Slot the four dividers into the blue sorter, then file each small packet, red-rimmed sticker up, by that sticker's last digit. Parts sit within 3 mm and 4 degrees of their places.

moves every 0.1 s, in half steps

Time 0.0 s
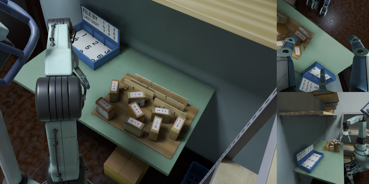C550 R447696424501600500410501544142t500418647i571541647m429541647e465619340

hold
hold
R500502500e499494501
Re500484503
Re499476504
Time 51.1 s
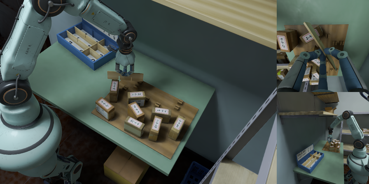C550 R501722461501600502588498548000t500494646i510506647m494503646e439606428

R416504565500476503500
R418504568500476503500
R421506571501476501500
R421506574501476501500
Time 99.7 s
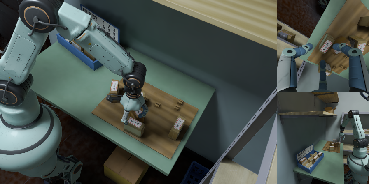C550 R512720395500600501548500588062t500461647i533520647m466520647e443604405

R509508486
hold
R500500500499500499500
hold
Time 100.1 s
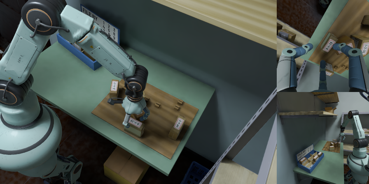C550 R513721393500600500548500588062t500461647i533520647m466520647e445605405

hold
hold
R500508500t500494500i505503500m495503500
R500516500t500482500i516509500m485509500
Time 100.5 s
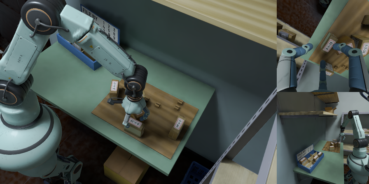C550 R513722393500600500548500588064t500460647i534520647m466520647e445605405

R500520500t500474500i525514500m476514500
R500522500t500478500
R500524500
R501524499m495503499
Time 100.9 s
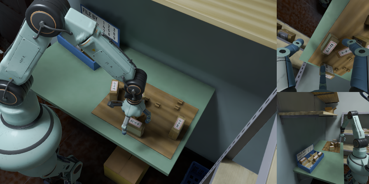C550 R513727393500600500548500588116t500434647i557533647m443533647e447607404

R501522499
R500522500
R499522501
R500522500
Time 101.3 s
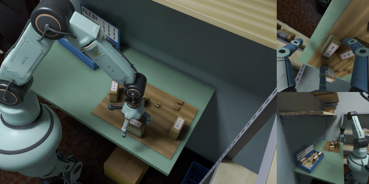C550 R513731393500600500548500588120t500433647i559534647m441534647e450608404

R500524500
R500524500
R500530500
R500534500
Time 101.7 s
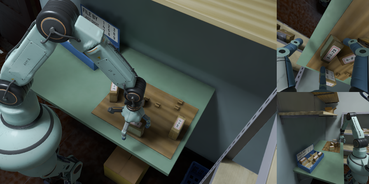C550 R513737393500600500548500588120t500433647i559534647m441534646e454611404

R500532500
R501524499
hold
R500504500
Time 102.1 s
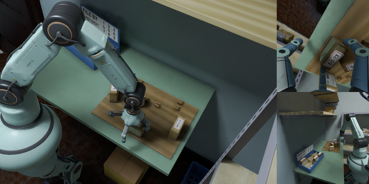C550 R513743393500600500548500588120t500433647i559534647m441534646e457613404

hold
hold
hold
Rt500506500i491495500m509494500
hold
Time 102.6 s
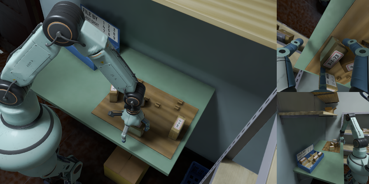C550 R513743393500600500548500588112t500435647i555532647m445531647e457613404

Ri496497500m505497500
Ri497498500m503498500
Ri500501500m500501500
Rt500502500i500501500
Rt500504500
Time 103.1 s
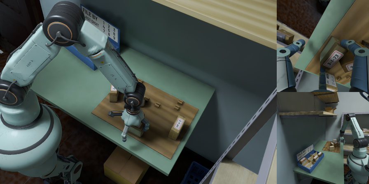C550 R513743393500600500548500588106t500439647i553530647m447530646e457613404

Rt500501500i497498500m504498500
Rt500502500i494497500m506497500
hold
Rt500502500i494497501m506497501
hold
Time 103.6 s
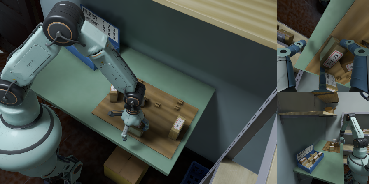C550 R513743393500600500548500588101t500442647i552529646m449528646e457613404

hold
Ri495498500
Rm505499500
hold
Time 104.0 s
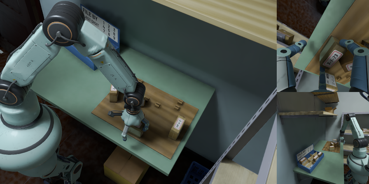C550 R513743393500600500548500588100t500443647i551528647m449528647e457613404

R500494500i495499500
R500486500
R500470500
R500452500
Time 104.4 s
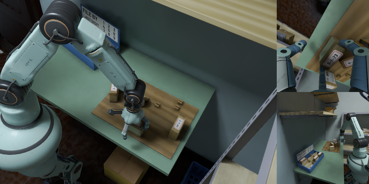C550 R513738393500600500548500588100t500443647i552528647m449528647e455612404

R500432500
R499416501
R497404503
R496396507
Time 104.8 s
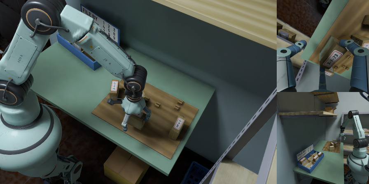C550 R513719393501600500548500588100t500443647i552527647m449528647e444605405

R487414529500502500500
R471452562500504500500
R462484587501504501500
R459502596501506501500
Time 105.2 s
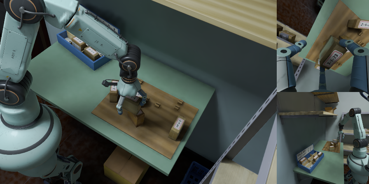C550 R507710408501600499551500586100t500443647i551527647m449527647e433600409

R459510596501506501500
R460512597501506501500
R460512600
R462512598503504500500
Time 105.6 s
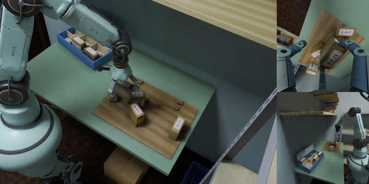C550 R498712429500600499554501584100t500443647i551527647m449527647e428598415

R463514597503506500500
R466512600503506500500
R466512600501506501500
R467512601501506501500
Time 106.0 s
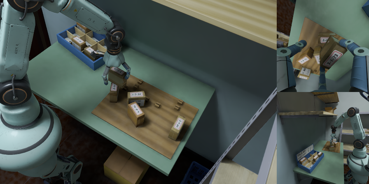C550 R490715451500600499558501582100t500443647i552527647m449527647e426599421

R469512600503506500500
R470512601503504500500
R472512600501504501500
R473514604501506501500
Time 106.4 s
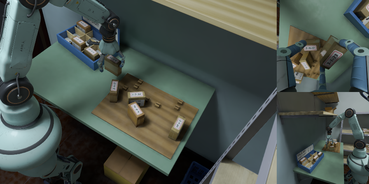C550 R484718473500600499561501579100t500443647i551527647m449527647e428601430

R474512603503506500500
R476512601503506500500
R477512600
R479512601501504499500
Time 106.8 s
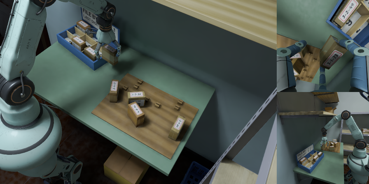C550 R478720495501600499564500577100t500443647i551527647m449527647e430607441

R479512604501506499500
R480512606503506500500
R481512602501506501500
R483510597
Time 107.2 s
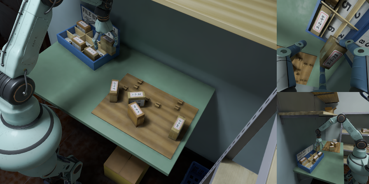C550 R474723518501600499568501574100t500443647i551527647m449527647e431615454

R486510589503504500500
R487508576
R491506556
R495504535
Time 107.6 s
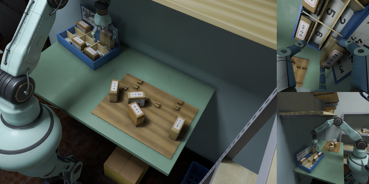C550 R471725533501600499569500573100t500443647i552527647m449527647e432624464

R498502518
hold
hold
hold
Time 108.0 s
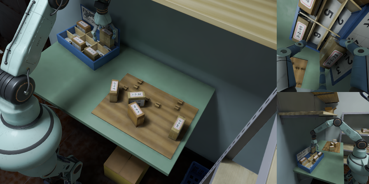C550 R471725535501600500569500573100t500443647i551527647m449527647e432625465

hold
hold
hold
hold
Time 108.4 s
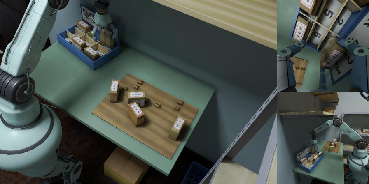C550 R471725534501600500569500573100t500443647i551527647m449527647e432625465

hold
R499510499
R499526499499502499500
R500546500
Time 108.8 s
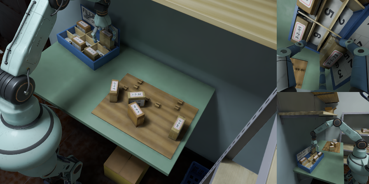C550 R471729534501600499569500572100t500443647i551527647m449527647e432626466

R500560500
R500556500
R500544500
R500530500
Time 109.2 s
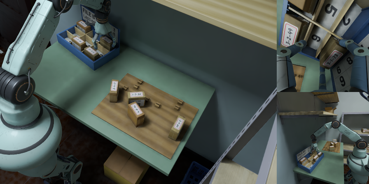C550 R471741534501600499569500572100t500443647i551527647m449527647e434631469

R500518500
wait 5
Rt500499500i496500500m504500500
Rt500497500i499502500m501502500
Rt500494500i503504500m497504500
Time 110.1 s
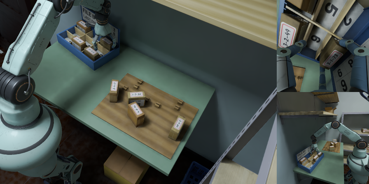C550 R471742534501600499569500572101t500442647i552528647m449528647e434632470

Rt500494500i504505500m495505500
Ri504504500
hold
Ri501500500
hold
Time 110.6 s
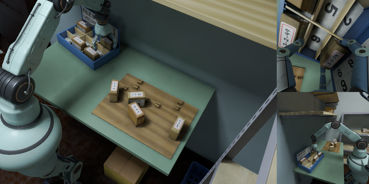C550 R471742534501600499569500572113t500436647i556532647m444532647e435632470

R500494500
R500480500
R503458494
R510438485
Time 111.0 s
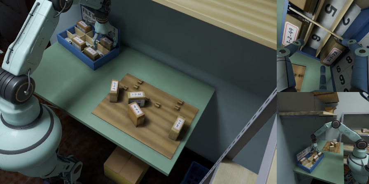C550 R471737534501600499569500572113t500436647i556532647m444532647e434629468

R526442461500496500500
R546464433500490500500
R561482413500486500500
R565490409499486501500
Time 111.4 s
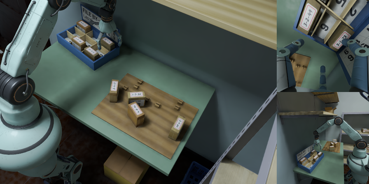C550 R480728521501600500564499576113t500436647i556532647m444532647e436621459

R564494410499484501500
R564500410499484499500
R562500409499484499500
R562500409499484499500
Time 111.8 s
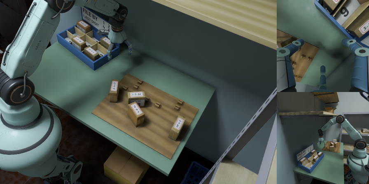C550 R494728501501600500555500584113t500436647i556532647m444532647e441617449

R564502408499484499500
R565502409499484501500
R564500410499484501500
R564500410499484499500
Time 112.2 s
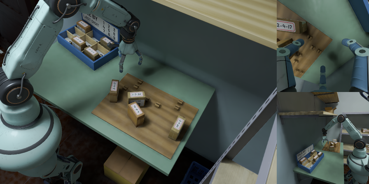C550 R506728484500600500545500589113t500436647i556532647m444532647e447616441

R562502412499484499500
R564502410499484499500
R564502410499484499500
R564502408499484499500
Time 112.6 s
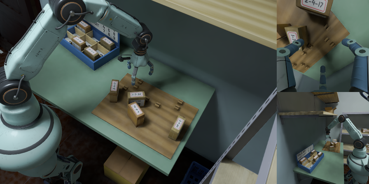C550 R522728461501600500533500595113t500436647i556532647m444532647e454617433

R564500408500484500500
R564500410499484501500
R564500410499484499500
R564502410499482499500
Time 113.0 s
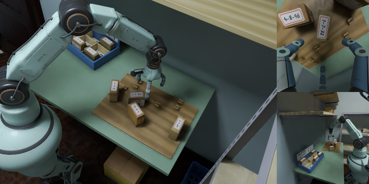C550 R536728441500600500521500598113t500436647i556532647m444532647e462621424

R564502410499484499500
R564504408499484499500
R562504412499484499500
R562504412500484500500
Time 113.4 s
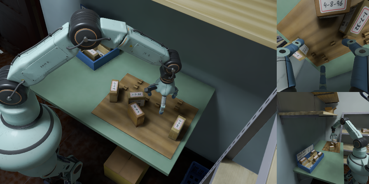C550 R549729421500600500508500600113t500436647i556532647m444532647e470628415

R558506422500488500500
R548510434499492499500
R535510452
R519510473
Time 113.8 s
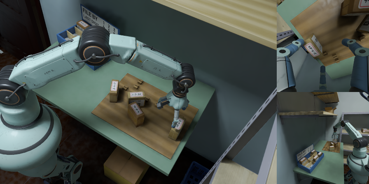C550 R560731407500600500501500600113t500436647i556532647m444532647e478637408

R509508486
R503504494
hold
hold
hold
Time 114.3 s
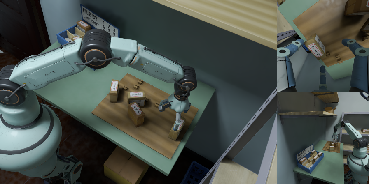C550 R561732405500600499501500600113t500436647i556532647m444532647e479639407

hold
R501512501t500495500i504502500m496502500
R503528500
R501546499i503502500
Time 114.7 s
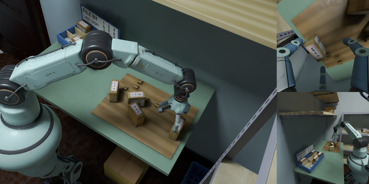C550 R561736405500600499501501600121t500432647i559534647m441534647e479640407

R500552500
R500544500
R500530500
R500512500
